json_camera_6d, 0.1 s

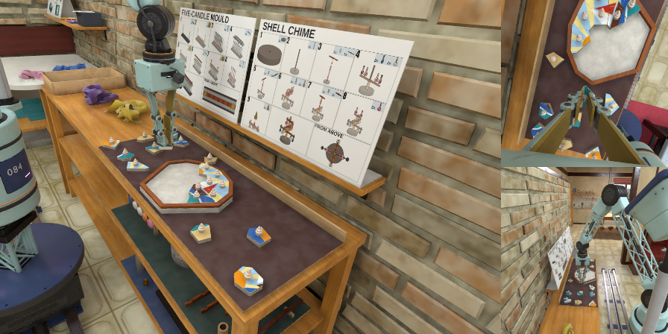R -276 -98 1012, -6 87 48, -66 33 -68, 15. Base. Camera 522, 7 -88 -48
{"arm": {"position": [-0.276, -0.098, 1.012], "rotation": [0.751, 0.362, -0.553, -0.658, 0.328, -0.678], "gripper": 0.015}, "base": [0.000, 0.000, 0.000]}

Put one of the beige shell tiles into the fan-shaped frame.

{"arm": {"position": [-0.266, -0.094, 0.987], "rotation": [0.905, 0.255, -0.340, -0.420, 0.409, -0.810], "gripper": 0.000}, "base": [0.000, 0.000, 0.000]}
